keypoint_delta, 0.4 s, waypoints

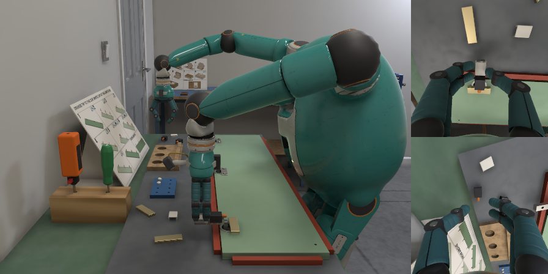R -175 344 1494, 0 100 0, 99 0 -16, 34, tips 0 -26 145, 12 25 147, -12 25 147. L -7 380 729, 0 100 -1, -2 1 100, 19, tips 0 19 145, 12 -17 147, -12 -17 147. Base. Camera 461, 0 27 96, 100 -1 0

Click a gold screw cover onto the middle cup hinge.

R500500500495500501504500499t500500500i500500500m500501500 L484466494523501535475501465t500520501i500481500m500481500 B500500500
